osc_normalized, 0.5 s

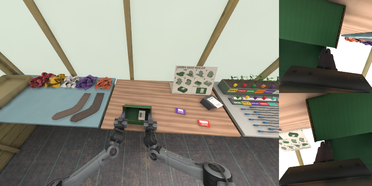R 638 -58 104, 98 -3 -21, 3 100 0, 2. L 643 159 106, 98 -2 -21, 2 100 0, 2. Base. Camera 239 5 801, 68 4 -74, 6 -100 0

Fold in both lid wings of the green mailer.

[0.000, 0.000, 0.000, 0.000, 0.000, 0.000, 0.45, 0.000, 0.000, 0.000, 0.000, 0.000, 0.000, 1.00, 0.000, 0.000, 0.000]
